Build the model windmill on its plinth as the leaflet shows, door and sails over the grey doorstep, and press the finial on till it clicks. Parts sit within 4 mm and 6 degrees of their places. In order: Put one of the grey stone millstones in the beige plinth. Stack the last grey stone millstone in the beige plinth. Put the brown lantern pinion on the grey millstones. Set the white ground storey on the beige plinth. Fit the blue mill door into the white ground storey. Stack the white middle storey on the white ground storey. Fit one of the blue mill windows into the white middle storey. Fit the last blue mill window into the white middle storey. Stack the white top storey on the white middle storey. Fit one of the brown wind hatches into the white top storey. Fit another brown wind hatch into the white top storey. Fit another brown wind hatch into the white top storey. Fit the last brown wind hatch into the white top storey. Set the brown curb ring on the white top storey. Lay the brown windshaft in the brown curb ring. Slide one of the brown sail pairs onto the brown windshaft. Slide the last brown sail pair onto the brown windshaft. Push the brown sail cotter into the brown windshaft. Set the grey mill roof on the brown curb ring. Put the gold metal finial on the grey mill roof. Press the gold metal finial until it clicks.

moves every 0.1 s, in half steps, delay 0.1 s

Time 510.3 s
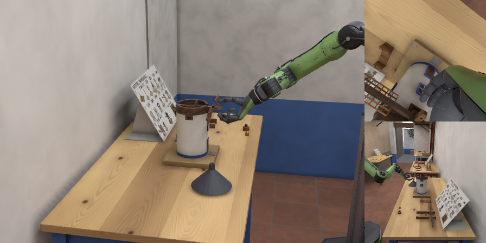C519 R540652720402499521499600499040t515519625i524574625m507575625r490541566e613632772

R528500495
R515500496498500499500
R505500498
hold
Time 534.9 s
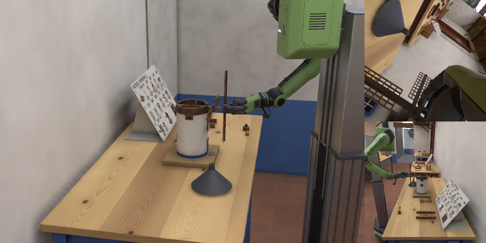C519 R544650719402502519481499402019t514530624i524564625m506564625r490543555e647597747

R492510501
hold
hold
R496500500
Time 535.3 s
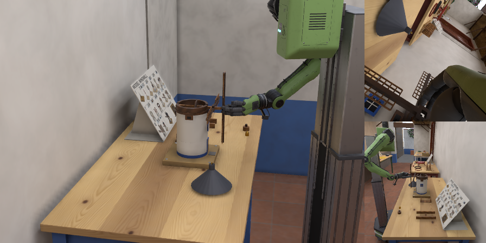C519 R542652719402503520480499402019t514530624i524564625m506564625r490543555e646599746

R494500501
R492500501
R492500501
R492500501
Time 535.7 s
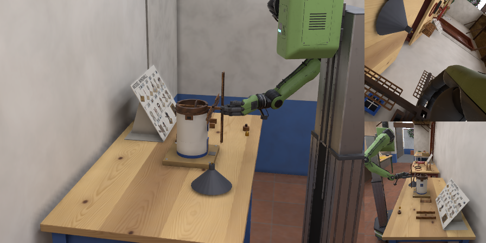C519 R541652719402502520480499402019t514530624i524564625m506564625r490543555e646599746

R492498501
hold
R498500501
hold
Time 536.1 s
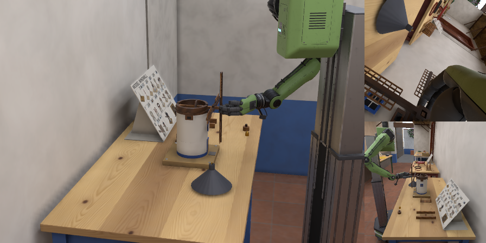C519 R540652720402503520480499402019t514530624i524564625m506564625r490543555e645600747

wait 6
R494502501
R487502501
R484500503500498500500
R484500503
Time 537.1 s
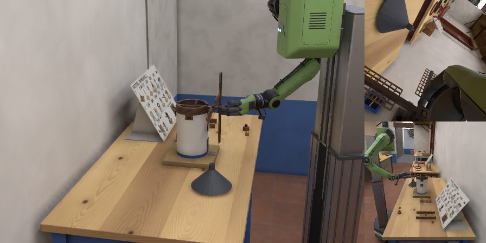C519 R538652720402502520480499402019t514530624i524564625m506564625r490543555e644600747

R486500502
R487500501
R491500500
R493500499
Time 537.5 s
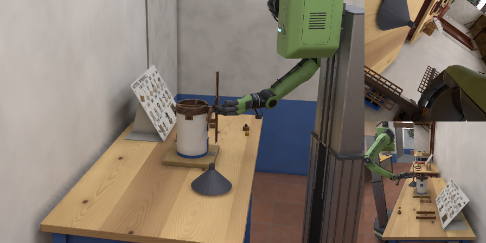C519 R535652721402503520480499402019t514530624i524564625m506564625r490543555e642601748

hold
hold
hold
Rt500508498i499496499m500496499
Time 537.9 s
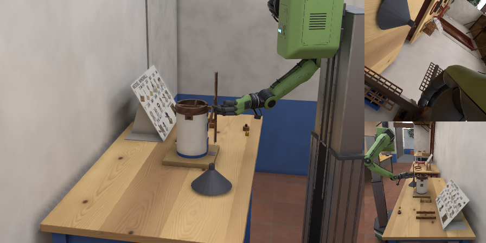C519 R534652721402503519481499402019t514530624i524564625m506564625r490543555e641602748

Rt499500500i500499500m500499500
Rt500499500i500502500m500501500
Rt500498500i500503500m500503500
Rt500497500i500504500m500504500
Rt500492500i500508500m500508500r500499503
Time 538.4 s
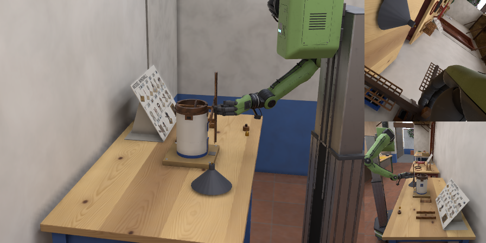C519 R534652721402503519481499402023t514527624i523566625m506566625r490543555e641602748

Rt501490500i500510500m500507500r500499505
Rt501490500i500509500r500499505
Rt501493499i500503500m500503500r500499505
Rr500499505
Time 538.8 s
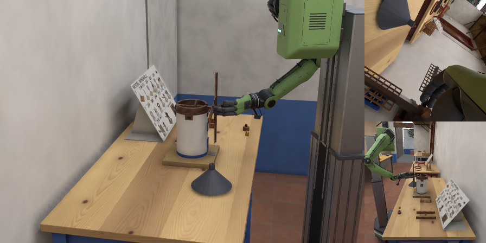C519 R534652720402502519481499402042t515517624i524576625m506573625r490542560e641602748

Rt501500500r500499504
Rt500502500r500499503
Rt500508500i500498500m500497500r500499501
Rt500513499i500495499m500495499r500500498
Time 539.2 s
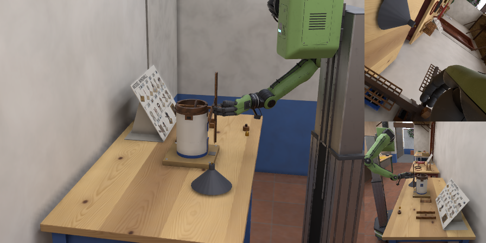C519 R534652721402502519481499402044t515516624i524575625m506575625r490541565e641602748

R502500499t501514498i500494499m500494498r500500497
R508500499t500509499m500497499r500500497
R516500497t499492501i500504501m500504501r500500503
R524500494i500505501
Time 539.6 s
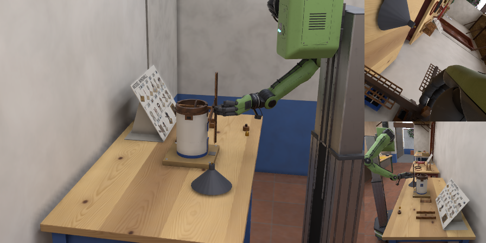C519 R535652720402503519481499402025t516529623i524569624m506569624r490540562e641602748

R532500492500502500500r500500503
R540498491
R541498493499502498500
R532498494
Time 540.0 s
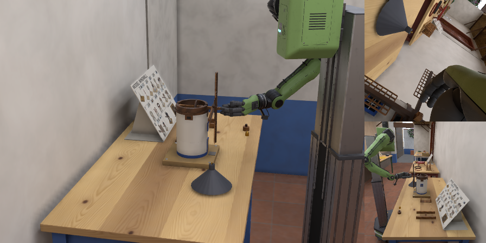C519 R543652719402503520479499402040t514519624i524574625m506574625r490541566e646599746

R520498495
R508500499
hold
hold
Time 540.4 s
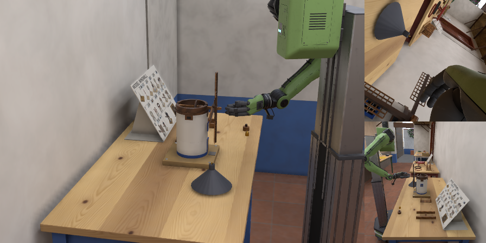C519 R547652719402504521479499402040t514519624i524574625m506574625r490540566e649597745

R500500500
hold
Rt500497501i499505501m500496498
Rt500488502i497513502m499483488
Rt501477501i496523501m499471468
Rt501475498i495522498m500476458
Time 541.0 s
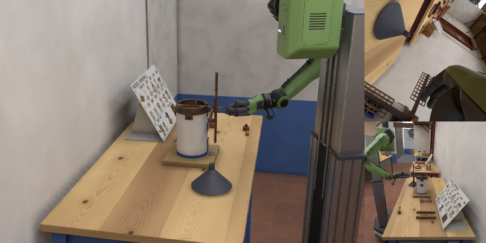C519 R547652719402504521479499402044t514515625i523580627m506568622r490540566e649597745

Rt500481497i494517496m501488464
Rt500490497
Rm500499492
hold
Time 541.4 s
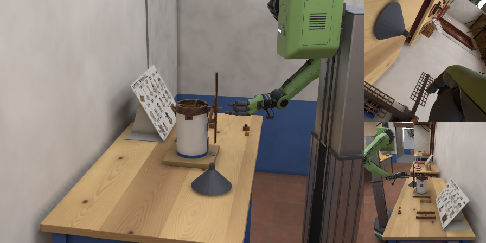C519 R547652719402504521479499402069t515489623i516602625m506544577r490540566e649597745

Rm500500499
hold
R500508500e501510497
R500524500e501524497
R499538498e501538497
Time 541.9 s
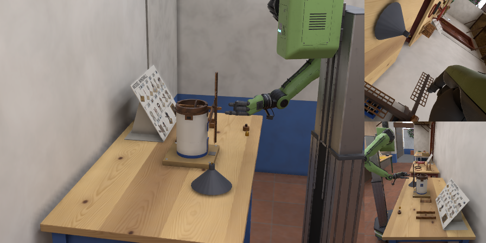C519 R547652719402504521479499402070t515488623i515603624m506544574r490540566e649597745

R499542498e502544499
R499536498e502538499
R500522500e502522499
hold
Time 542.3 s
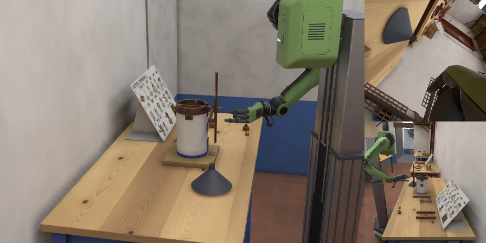C519 R546661719402504521479499402070t515488623i515603624m506544574r490540566e649606745

R502500499
hold
hold
hold
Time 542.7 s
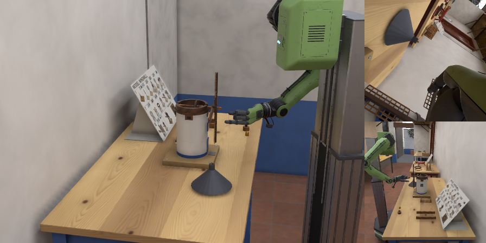C519 R547661719402504521479499402071t515488623i515604624m506544574r490540566e649606745

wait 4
B497500502
B487500509
B472500519
B458499529
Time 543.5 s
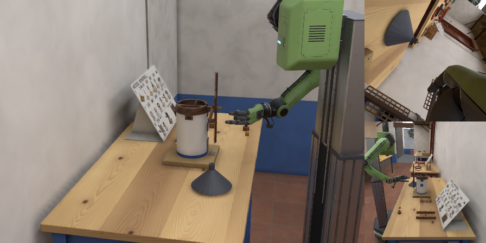C519 R547662718402504520480499402071t515488623i515604624m506544574r490540566e651606745

R509498501 B450498534
B449498534
B456499528
B469499520
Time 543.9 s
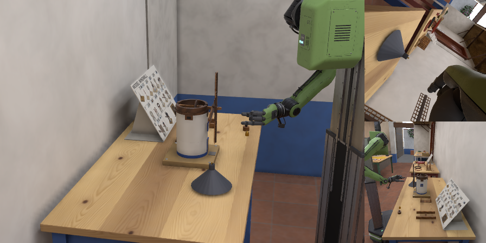C519 R564661715401503511489499401071t515488623i515604624m506544574r490540566e662606752

B486500510
hold
hold
hold
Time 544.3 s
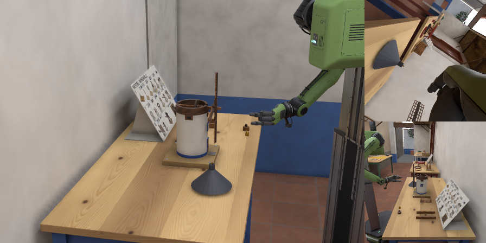C519 R570661714400503507493499400071t515488623i515604624m506544574r490540566e667606754

hold
hold
hold
hold
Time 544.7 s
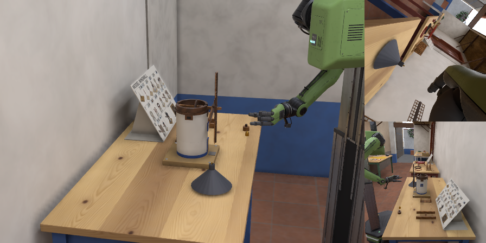C519 R569661714400504507493499400071t515488623i515604624m506544574r490540566e667606754

hold
hold
hold
hold
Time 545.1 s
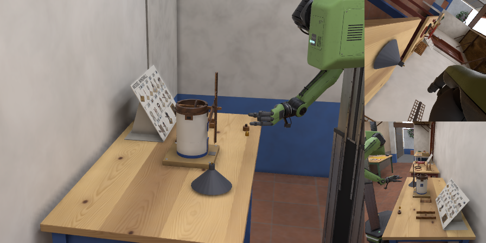C519 R569661714400504507493499400071t515488623i515604624m506544574r490540566e667606754

hold
R493516512504496499500t500514502i500493501
R486532531510494497500t500518502i500488501
R479548550513492494500t500516501i500488500
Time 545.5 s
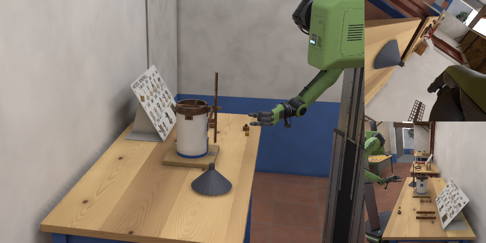C519 R569663715400504506494500400067t515490623i515602625m506544574r490540566e666607755

R477560563514494490500t500512500i500494499
R480568568510500485500t500513500i500492499
R487568570505504482500t500514500i500488500
R501570568500510477500t500512500i500488500
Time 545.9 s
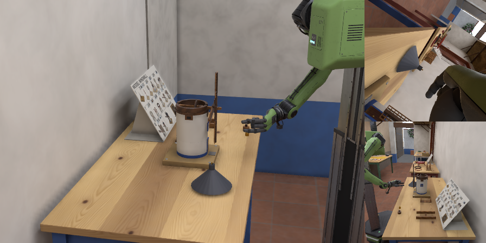C519 R564675727401510503498509400041t515510624i515589625m506544574r490540566e656609762

R513570567495514474500t500509500i500488500
R527568565490516474500t500507500i500488500
R537560564488516472500t501505499i501491499m500500499r500500499
R547550568485514471500t500500499i500498500m500499500r500499500
